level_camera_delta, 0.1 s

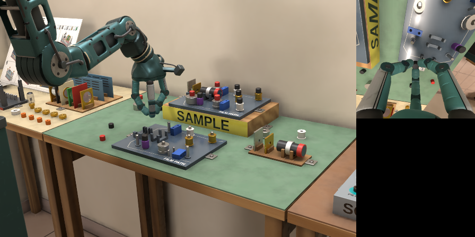R -97 406 1177, 0 100 1, -79 0 -61, 11, tips 0 -14 152, 12 7 153, -12 7 152. Base. Camera 480, -2 35 94, 100 6 0

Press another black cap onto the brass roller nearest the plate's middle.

R536496459500510500489t500507497i491495495m508495496 B500500500
